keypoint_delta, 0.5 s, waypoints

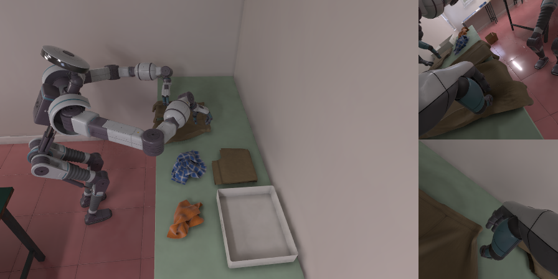R 22 1256 1508, 0 100 0, 98 0 21, 52, tips 21 22 153, 30 94 155, 6 94 154. L -274 1348 1835, 0 100 0, -13 0 99, 2, tips 23 -52 148, 29 -72 151, 6 -77 152. Base. Camera 1371, 4 69 73, 100 -6 0

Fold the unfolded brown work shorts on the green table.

R500500500500500500500500500t500500500i500500500m500500500 L499500504501500495500500504t501489498i500511498m500508500 B500500500
